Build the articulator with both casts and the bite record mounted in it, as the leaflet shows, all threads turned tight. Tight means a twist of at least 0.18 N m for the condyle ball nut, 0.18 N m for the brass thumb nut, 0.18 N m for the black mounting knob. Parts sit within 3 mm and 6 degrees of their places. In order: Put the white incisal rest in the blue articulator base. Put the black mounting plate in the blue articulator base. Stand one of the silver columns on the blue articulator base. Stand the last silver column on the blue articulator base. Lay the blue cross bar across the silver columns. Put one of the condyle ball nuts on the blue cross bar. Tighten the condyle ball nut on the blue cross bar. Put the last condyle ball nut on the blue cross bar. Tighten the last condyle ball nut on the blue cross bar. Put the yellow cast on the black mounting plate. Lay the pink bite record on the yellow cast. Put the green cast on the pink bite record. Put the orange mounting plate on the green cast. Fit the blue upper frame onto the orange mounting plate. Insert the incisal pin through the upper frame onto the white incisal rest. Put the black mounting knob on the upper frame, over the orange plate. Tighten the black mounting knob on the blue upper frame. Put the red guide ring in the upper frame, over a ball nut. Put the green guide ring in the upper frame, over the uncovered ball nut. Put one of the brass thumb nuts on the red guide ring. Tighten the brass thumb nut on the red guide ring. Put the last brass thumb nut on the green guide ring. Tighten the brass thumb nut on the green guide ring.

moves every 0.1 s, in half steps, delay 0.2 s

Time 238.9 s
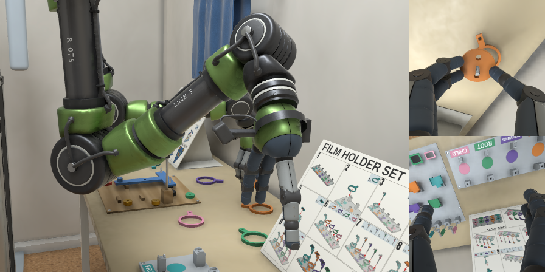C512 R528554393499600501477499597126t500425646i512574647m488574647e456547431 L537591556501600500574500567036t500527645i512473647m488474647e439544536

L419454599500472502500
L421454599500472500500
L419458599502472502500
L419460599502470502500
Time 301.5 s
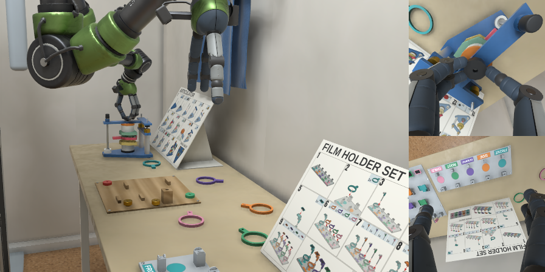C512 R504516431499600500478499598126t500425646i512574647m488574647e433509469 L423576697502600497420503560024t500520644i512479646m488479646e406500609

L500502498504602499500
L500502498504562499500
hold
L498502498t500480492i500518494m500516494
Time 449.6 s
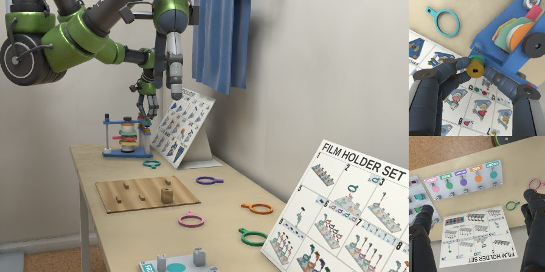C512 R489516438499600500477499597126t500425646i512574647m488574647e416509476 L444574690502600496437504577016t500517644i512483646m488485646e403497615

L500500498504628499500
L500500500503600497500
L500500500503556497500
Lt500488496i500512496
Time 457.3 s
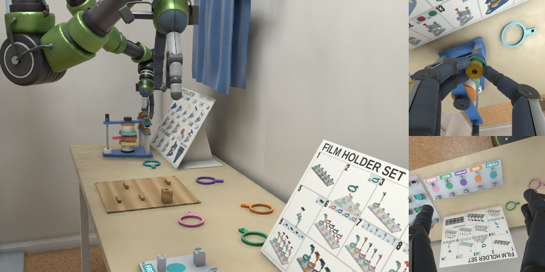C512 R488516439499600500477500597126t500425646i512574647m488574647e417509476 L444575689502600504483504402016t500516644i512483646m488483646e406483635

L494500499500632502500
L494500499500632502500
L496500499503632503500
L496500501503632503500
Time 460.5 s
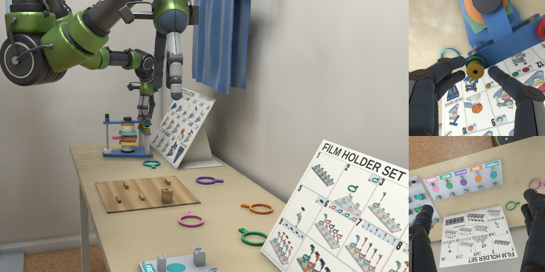C512 R488516439499600500477499597126t500425646i512574647m488574647e417509476 L444575690499600497524504597032t500525646i512476647m488476647e392503605

L494496499500384500500
L494496499502374502500
L494496499502372502500
L495498497500370502500
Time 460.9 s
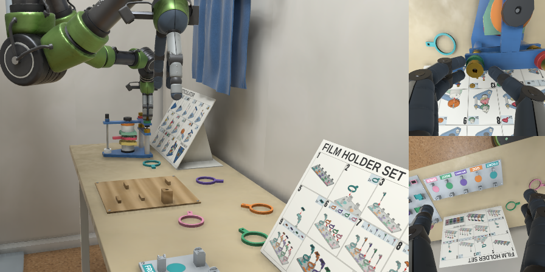C512 R488516439499600500477499597126t500425646i512574647m488574647e417509476 L444574690501600496472505596033t500525646i512476647m488475647e397501609

L495498495500370502500
L496498493498370502500
L496496493498372500500
L496496493498372500500
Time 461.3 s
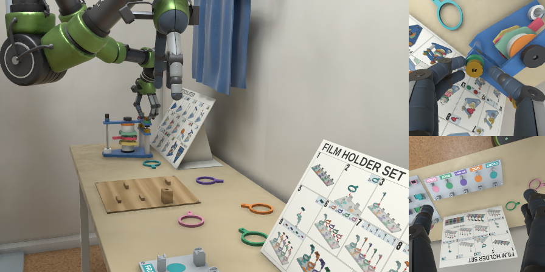C512 R489516439499600500477499597126t500425646i512574647m488574647e417509476 L443574690504600499412504547033t500525646i512476647m488475647e405495618

L498496492498372500500
L500496492498370500500
L500496492498370498500
L501498494498370498500
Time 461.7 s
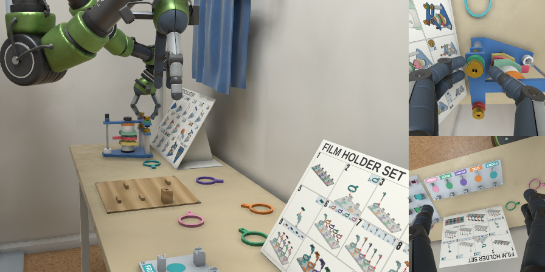C512 R489516439499600500477499597126t500425646i512574647m488574647e416509476 L443574689503600502405504470033t500525646i512476647m488475647e410486629

L501498494498372498500
L503496495500372498500
L505498495500370498500
L505498497500370498500
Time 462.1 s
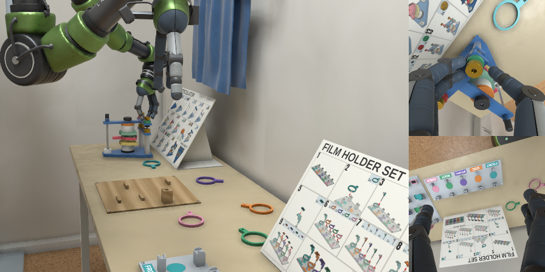C512 R488516439499600500477499597126t500425646i512574647m488574647e416509476 L444574689501600504456504410033t500525646i512476647m488475647e409481636

L504498499500370498500
L504498501499370496500
L504498501501370496500
L504498501502370498500
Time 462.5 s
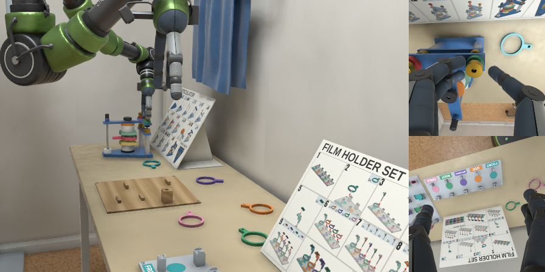C512 R488516439499600500477499597126t500425646i512574647m488574647e416509476 L445574689497600504534504406033t500525646i512476647m488475647e402488631

L502498502502372498500
L501498504502370498500
L499498504503370497500
L498498502504370499500
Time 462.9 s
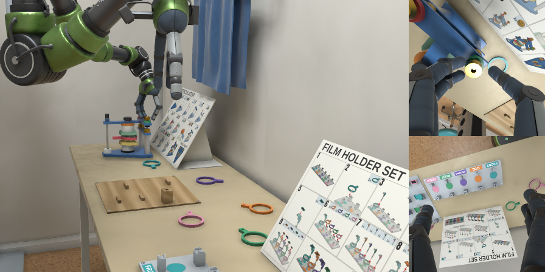C512 R488516439499600500477500597126t500425646i512574647m488574647e417509476 L445574689496600501591504459033t500525646i512476647m488475647e395497621

L498498502504380499500
L498500502504396499500
L498500500504424499500
L498500500504458499500
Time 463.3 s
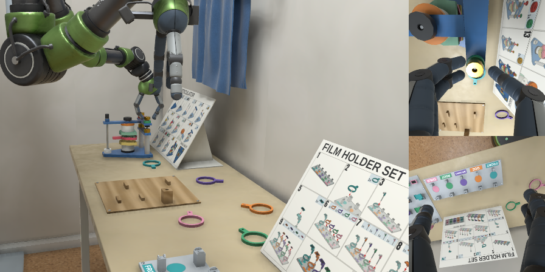C512 R488516439499600500477499597126t500425646i512574647m488574647e417509476 L445574690496600497593505536033t500525646i512476647m488475647e391502610

hold
L498498498502496500500
hold
hold
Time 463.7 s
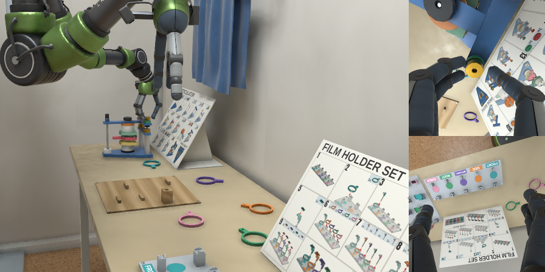C512 R489516439499600500477499597126t500425646i512574647m488574647e417509476 L445574690497600498576504565033t500525646i512476647m488475647e390503606

Lt500495500i500505500m500506500
hold
Lt500495500i500505500m500506500
Lt500498499i500502499m500502499
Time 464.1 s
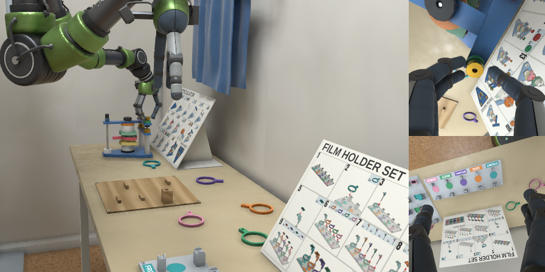C512 R488516439499600500477499597126t500425646i512574647m488574647e417509476 L445574690497600498576503565031t500524646i512477647m488476647e390503606

Lt500490497i500508498m500508498
Lt500483493i500514495m500513495
Lt500478490i500518493m500518493
Lt500482491i500516494m500515494
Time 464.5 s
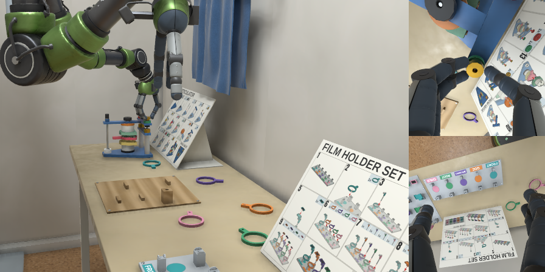C512 R488516439499600500477499597126t500425646i512574647m488574647e417509476 L445574690497600498576503565020t500518645i512481646m488482646e390504606

L500500500500520500500t500483493m500514495
L502502498500560500500t500484494i500515495
L503504497500596500500t500485494m500513495
L503502495500620498500i500514495
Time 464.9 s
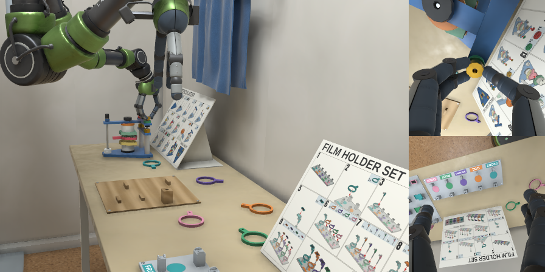C512 R489516439499600500477499597126t500425646i512574647m488574647e417509476 L445574690497600498580504560016t500516644i512482646m488484646e390503606

L503502495498628498500t500486494m500512496
L501502496498632498500t500486495
L501502494498632498500t500487495
L499502494498632498500
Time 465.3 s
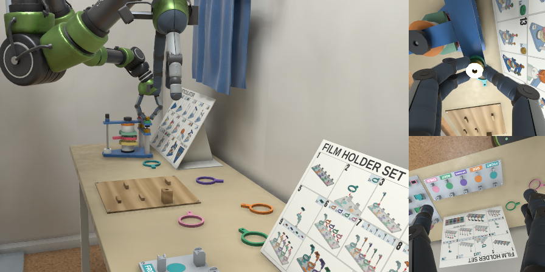C512 R488516438499600500477499597126t500425646i512574647m488574647e417509476 L445574690496600501600504492016t500516644i512482646m488484646e392500614

L498502492498630498500i500514495
L498502492498630500500m500512496
L496502493498632500500i500513496
L496502493498632500500t500488496
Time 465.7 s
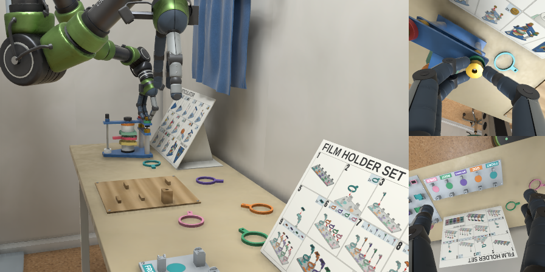C512 R488516439499600500477499597126t500425646i512574647m488574647e417509476 L445574689498600504563504422016t500516644i512482646m488483646e397493626

L494502493496632501500
L495502495498632502500
L495502495498632502500
L495502495498632502500
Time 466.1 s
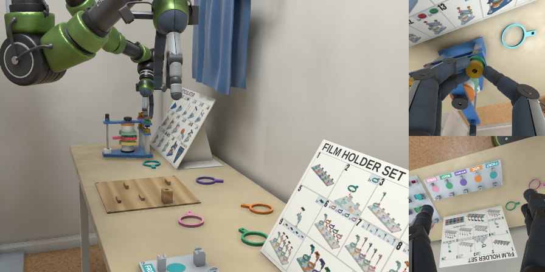C512 R488516439499600500477499597126t500425646i512574647m488574647e417509476 L444574689502600504487504401016t500516644i512482646m488483646e405484635

L495502495501632504500t500489496i500512496m500510496
L495502497501632504500i500511496
L495502497501632504500m500510497
L496502499500632502500
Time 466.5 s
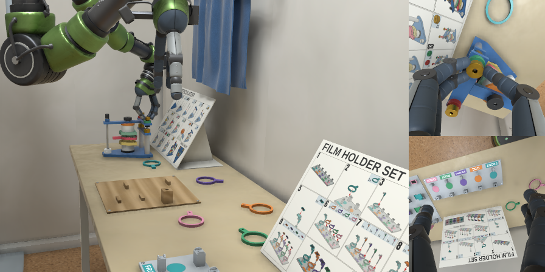C512 R488516439499600500477500597126t500425646i512574647m488574647e417509476 L444574689504600502419505441016t500516644i512482646m488484646e411481635

L496502499502632502500
L496502501502632502500
L498502500502632502500
L498502500502632502500
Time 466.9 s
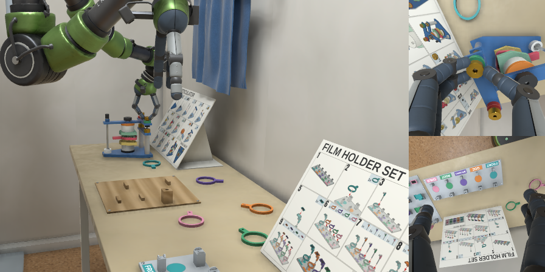C512 R488516439499600500477500597126t500425646i512574647m488574647e417509476 L444574690505600498402505518016t500516644i512483646m488484646e409490624

L498502500504632501500
L500502502504632499500
L500502500502632500500
L502502498502630500500
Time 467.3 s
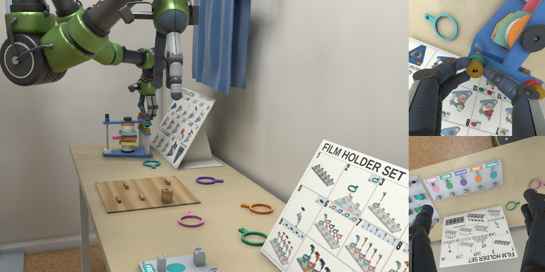C512 R488516439499600500477499597126t500425646i512574647m488574647e417509476 L444574690502600496446505584016t500517644i512483646m488484646e401498613

L500502498504614499500
L500502500503574497500t500489496m500508497
L498502500503534497500
hold
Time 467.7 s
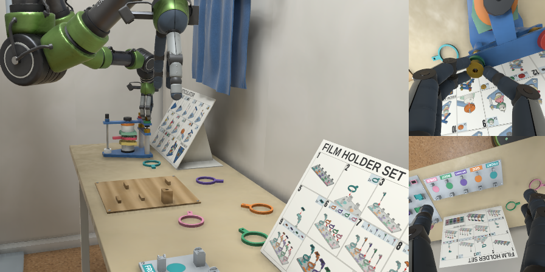C512 R488516439499600500477499597126t500425646i512574647m488574647e417509476 L445574690498600496518505598016t500517644i512483646m488484646e394503606

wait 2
Lt500493498i500507498m500506498
Lt500498500i500502500m500502500
L498500498t500501500i500499500m500499500
Lt500502500i500498500m500498500
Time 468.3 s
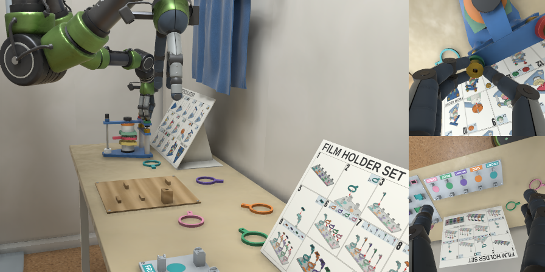C512 R489516438499600500477499597126t500425646i512574647m488574647e417509476 L445574690499600497526503596018t500517645i512482646m488483646e392503605

Lt500503500i500497500m500497500
Lt500505500i500495500m500494500
Lt500506500m500494500
hold
hold
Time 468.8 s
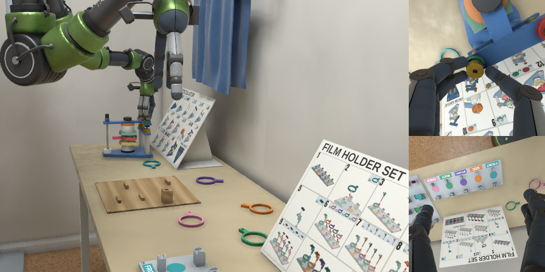C512 R489516439499600500477499597126t500425646i512574647m488574647e417509476 L445575690499600497526503597026t500522645i512478646m488479646e392503605

Lt500501500
L498498500500492500500t500501501
L498496500500468500500
L498494500500440500500
L496494501500408500500
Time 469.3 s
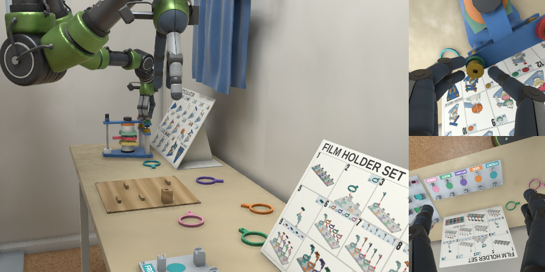C512 R488516439499600500477499597126t500425646i512574647m488574647e417509476 L444575690499600497525503597033t500525645i512476646m488476646e392503605

L496496501500386500500
L496496501500376500500
L494498499502372502500
L493498497500372502500
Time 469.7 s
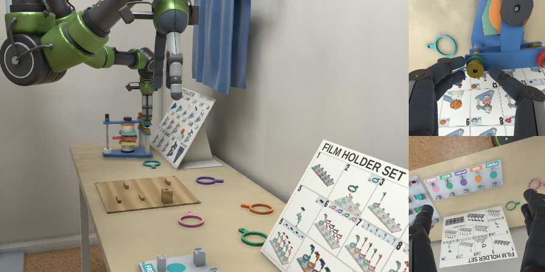C512 R488516439499600500477499597126t500425646i512574647m488574647e417509476 L444574690501600496476504597033t500526646i512476646m488476646e396502608

L495498495500370502500
L496496493498372502500
L496496493498372500500
L496496493498372500500
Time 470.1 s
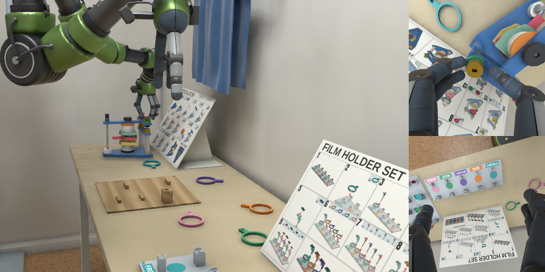C512 R489516439499600500477499597126t500425646i512574647m488574647e417509476 L444574690504600498414504551033t500526646i512476646m488475646e404495617

L496498493498370500500
L498496492498370500500
L500496492498372500500
L503496493498372498500
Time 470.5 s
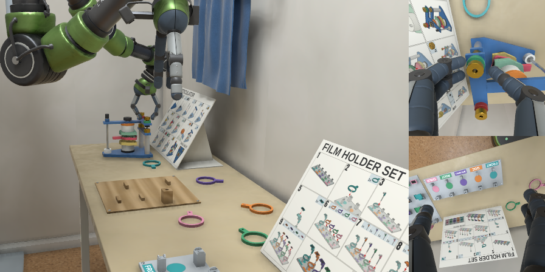C512 R489516439499600500477499597126t500425646i512574647m488574647e417509476 L444574689504600502404504474033t500526646i512476646m488475646e410486628

L503498493498372498500
L503498495498370498500
L503498495500370498500
L503496497500372498500
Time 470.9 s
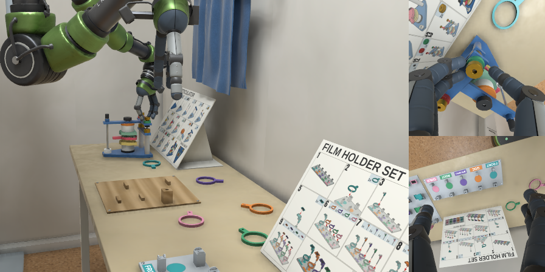C512 R488516439499600500477499597126t500425646i512574647m488574647e416509476 L444574689501600504451504413033t500526646i512476646m488475646e410481636

L504498499500378498500
L502500502499392496500
L500502500501416496500
L498500500502450498500
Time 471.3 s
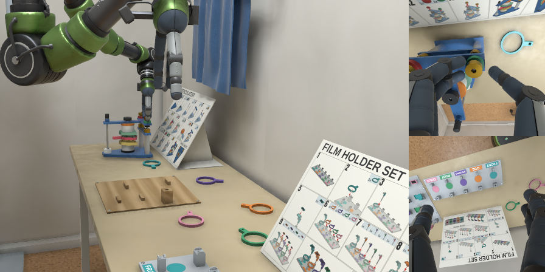C512 R488516439499600500477499597126t500425646i512574647m488574647e416509476 L445574689498600503528504404033t500526646i512476646m488475646e403487632

hold
L500498500
hold
hold
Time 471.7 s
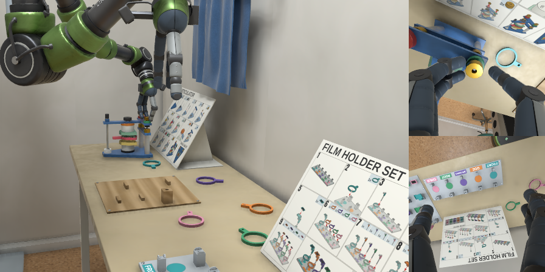C512 R488516439499600500477499597126t500425646i512574647m488574647e417509476 L445574689498600503562504421033t500526646i512476646m488475646e398492628

Lt500495500i500504500m500504500
hold
Lt500495500i500504500m500504500
Lt500495500i500504500m500504500
Lt500495500i500504500m500504500
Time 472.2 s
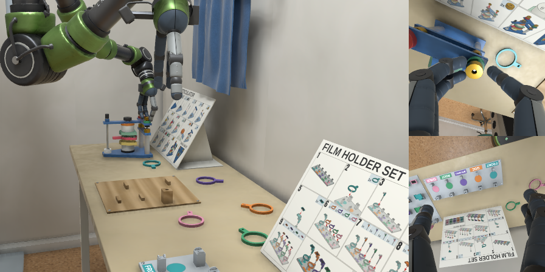C512 R488516439499600500477499597126t500425646i512574647m488574647e417509476 L445574689498600503562504421027t500523646i512478646m488478646e398492628

Lt500495500i500504500m500504500
Lt500494500i500499500m500499500
Lt500493497i500505498m500505498
Lt500484492i500513495m500513495
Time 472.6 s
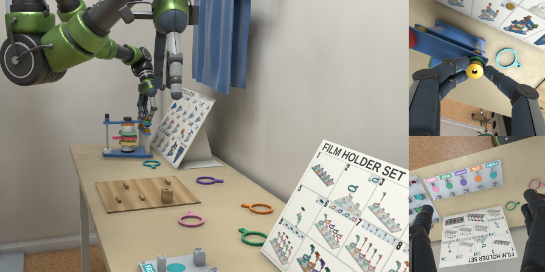C512 R488516439499600500477500597126t500425646i512574647m488574647e417509476 L445574689498600503562504421019t500517646i512481647m488481647e398492628

Lt500476487i500521492m500521492
L498498498500512500500i500521492m500521492
L497500497500550500500m500521492
L497502495500590500500
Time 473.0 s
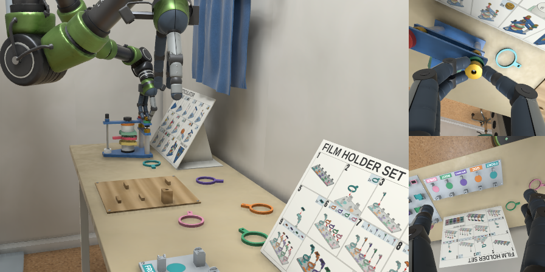C512 R489516439499600500477499597126t500425646i512574647m488574647e417509476 L445575689498600503561504421015t500514644i512483646m488481646e398492628

L496502493500616500500i500519492
L494500493498624500500
L495500495498626500500
L495500495498626500500
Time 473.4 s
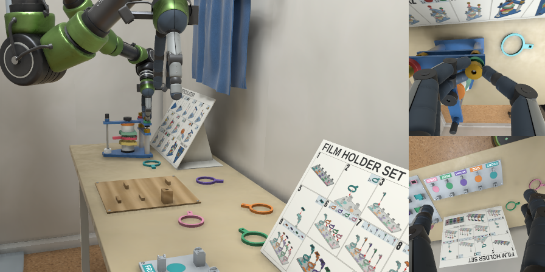C512 R488516438499600500477499597126t500425646i512574647m488574647e417509476 L445575689500600505512505401015t500514644i512483646m488481646e403487633

L493500497498626500500
L493500497498626502500
L494500499500626502500
L496500499500626502500
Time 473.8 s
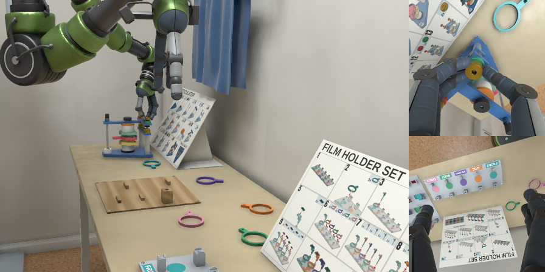C512 R488516439499600500477499597126t500425646i512574647m488574647e417509476 L444575689503600503439504421015t500514644i512483646m488482646e410481636

L496500501500626502500
L498500500500620502500
L498500500500604502500
L500500500502590502500
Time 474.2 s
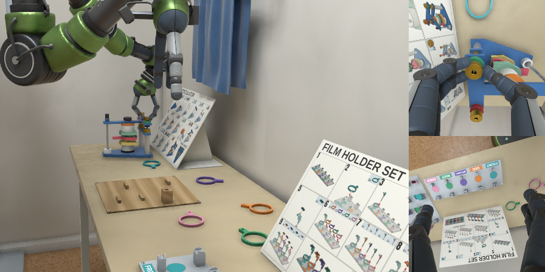C512 R488516439499600500477500597126t500425646i512574647m488574647e417509476 L443575689504600500401504486015t500515644i512483646m488482646e410486628

L500500500502580502500
L500500498502576500500
L500500498500576500500
L500500498500576500500
